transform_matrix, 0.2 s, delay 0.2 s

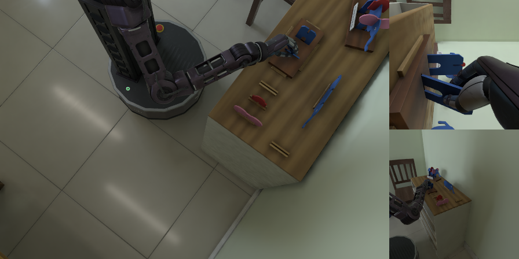R 553 18 863, 82 14 -55, 11 91 40, 1, tips 13 31 104, 18 45 105, 4 44 105, -11 43 102, -23 42 92. Base. Camera 450 -574 1948, -7 19 -98, 91 41 1
matrix: -0.560 0.114 0.821 0.553 0.391 0.910 0.140 0.018 -0.731 0.400 -0.553 0.863; gripper: 0.001; thumb: 0.013 0.031 0.104; index: 0.018 0.045 0.105; middle: 0.004 0.044 0.105; ring: -0.011 0.043 0.102; little: -0.023 0.042 0.092
base: 0.000 0.000 0.000

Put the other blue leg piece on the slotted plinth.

matrix: -0.572 0.124 0.811 0.553 0.346 0.933 0.101 0.020 -0.744 0.339 -0.576 0.862; gripper: 0.000; thumb: 0.013 0.033 0.104; index: 0.017 0.043 0.105
